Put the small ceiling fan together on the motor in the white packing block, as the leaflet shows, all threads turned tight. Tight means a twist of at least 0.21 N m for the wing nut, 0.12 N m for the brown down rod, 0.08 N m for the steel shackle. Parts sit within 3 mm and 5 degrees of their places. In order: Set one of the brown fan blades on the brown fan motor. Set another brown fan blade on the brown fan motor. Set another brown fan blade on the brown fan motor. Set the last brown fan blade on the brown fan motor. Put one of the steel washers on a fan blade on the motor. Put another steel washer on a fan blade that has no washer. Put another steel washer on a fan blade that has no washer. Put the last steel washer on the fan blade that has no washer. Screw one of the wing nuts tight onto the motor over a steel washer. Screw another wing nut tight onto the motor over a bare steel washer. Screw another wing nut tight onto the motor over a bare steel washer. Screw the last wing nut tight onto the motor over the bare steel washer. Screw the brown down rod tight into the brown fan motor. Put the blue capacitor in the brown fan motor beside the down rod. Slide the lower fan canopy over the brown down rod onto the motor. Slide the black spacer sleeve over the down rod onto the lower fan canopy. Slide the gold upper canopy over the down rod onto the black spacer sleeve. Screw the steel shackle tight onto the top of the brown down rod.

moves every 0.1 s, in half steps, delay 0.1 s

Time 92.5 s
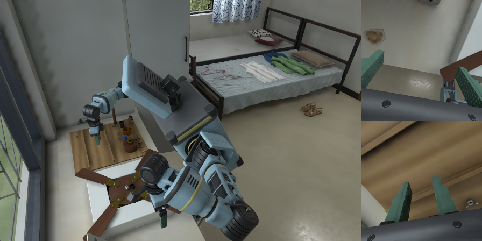C535 R372753554500600499491501600033e413698619 L476699389499600501462499593110e541681367

R445520615500532500500
R445520615502532500500
R445520615502532500500
R445520611500532500500
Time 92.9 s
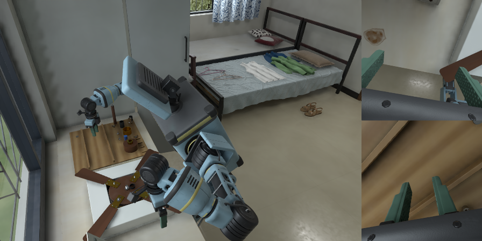C535 R360758580500600499515500599033e420696627 L476699389499600501462499593110e541681367

R451520600500530502500
R460520581502522502500
R476518551502514500500
R487514522
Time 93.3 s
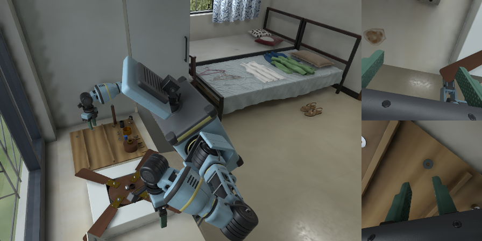C535 R350762602500600500536500593033e422697628 L476699389499600501462499593110e541681367

hold
hold
hold
R500500500500502500500
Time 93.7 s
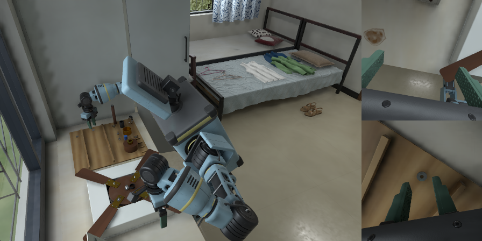C535 R349764605500600500538500592033e421698627 L476699389499600501462499593110e541681367

hold
hold
hold
R500506500
R500512500500498500496
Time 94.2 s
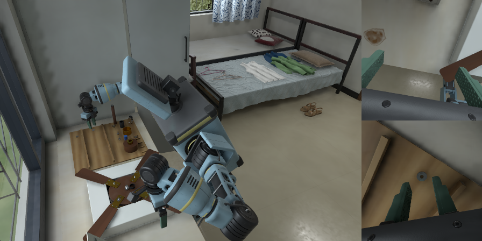C535 R349764605500600500539500592033e421698627 L476699389499600501462499593110e541681367

R500522500
R500528500500500502500
R500526500
R500520500e496498497
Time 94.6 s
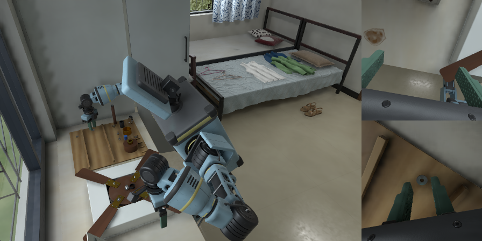C535 R348768605500600500539500592029e421699627 L476699389499600501462499593110e541681367

R500514500
R500508500
R500504500
R500502500500500500479
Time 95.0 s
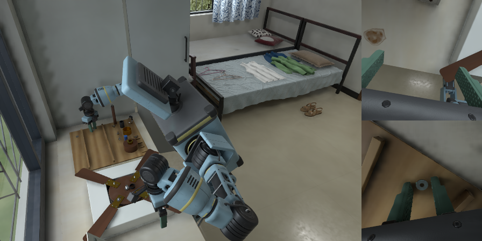C535 R348771605499600500539500592029e420699627 L476699389499600501462499593110e541681367

hold
hold
hold
hold
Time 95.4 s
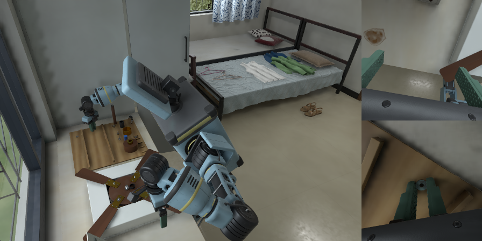C535 R348771605499600500539500592016e420699627 L476699389499600501462499593110e541681367

hold
R503494492500500498500
R511486479
R523476453
R537472427
